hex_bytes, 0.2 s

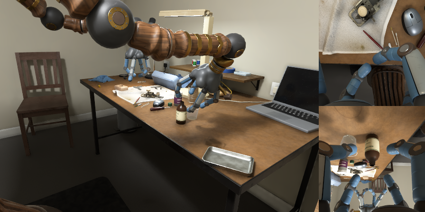R 141 270 845, -37 82 44, -91 -41 -1, 92, tips 0 -56 179, 55 0 179, 0 56 179, -56 0 179. L -125 251 1203, 0 100 0, 99 0 -15, 12, tips 0 16 163, 145 0 158, 0 -16 163, -145 0 159. Camera 398, 1 34 94, 100 -2 0

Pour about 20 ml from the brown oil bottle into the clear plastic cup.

8147F798A800800800874800800800800800800800800800800800800800800800800800800EF8800800800800800800800800800800800800
